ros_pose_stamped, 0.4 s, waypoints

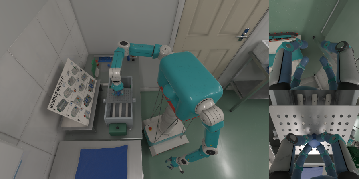R 465 -131 1028, 1 1 -100, -45 89 1, 17, tips 0 -14 122, 14 0 122, 0 16 122, -16 0 122. L 176 371 413, 46 -15 -88, 57 80 16, 40, tips 0 27 123, 26 0 123, 0 -26 123, -26 0 123. Base. Camera 534 473 1883, -18 -56 -81, -95 32 -1
right_pose: {position: {x: 0.4652, y: -0.1315, z: 1.0278}, orientation: {x: -0.233, y: 0.972, z: 0.006, w: 0.008}}
right_gripper: {position: 0.0167}
right_thumb: {thumb_x: 0.0000, thumb_y: -0.0142, thumb_z: 0.1216}
right_index: {index_x: 0.0145, index_y: 0.0000, index_z: 0.1216}
right_middle: {middle_x: 0.0000, middle_y: 0.0158, middle_z: 0.1222}
right_ring: {ring_x: -0.0157, ring_y: 0.0000, ring_z: 0.1220}
left_pose: {position: {x: 0.1761, y: 0.3708, z: 0.4133}, orientation: {x: 0.313, y: 0.917, z: 0.005, w: 0.248}}
left_gripper: {position: 0.0396}
left_thumb: {thumb_x: 0.0000, thumb_y: 0.0266, thumb_z: 0.1232}
left_index: {index_x: 0.0264, index_y: 0.0000, index_z: 0.1228}
left_middle: {middle_x: 0.0000, middle_y: -0.0264, middle_z: 0.1229}
left_ring: {ring_x: -0.0264, ring_y: 0.0000, ring_z: 0.1228}
base: {forward: 0.0000, left: 0.0000, turn_left: 0.000}

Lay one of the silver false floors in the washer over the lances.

right_pose: {position: {x: 0.4939, y: -0.0469, z: 0.9990}, orientation: {x: -0.229, y: 0.973, z: 0.010, w: 0.008}}
right_gripper: {position: 0.0017}
right_thumb: {thumb_x: 0.0000, thumb_y: 0.0129, thumb_z: 0.1005}
right_index: {index_x: -0.0233, index_y: 0.0000, index_z: 0.0887}
right_middle: {middle_x: -0.0010, middle_y: -0.0242, middle_z: 0.0852}
right_ring: {ring_x: 0.0233, ring_y: 0.0000, ring_z: 0.0860}
left_pose: {position: {x: 0.1760, y: 0.3709, z: 0.4133}, orientation: {x: 0.313, y: 0.917, z: 0.005, w: 0.248}}
left_gripper: {position: 0.0394}
left_thumb: {thumb_x: 0.0000, thumb_y: 0.0268, thumb_z: 0.1226}
left_index: {index_x: 0.0267, index_y: 0.0000, index_z: 0.1229}
left_middle: {middle_x: 0.0000, middle_y: -0.0267, middle_z: 0.1230}
left_ring: {ring_x: -0.0267, ring_y: 0.0000, ring_z: 0.1229}
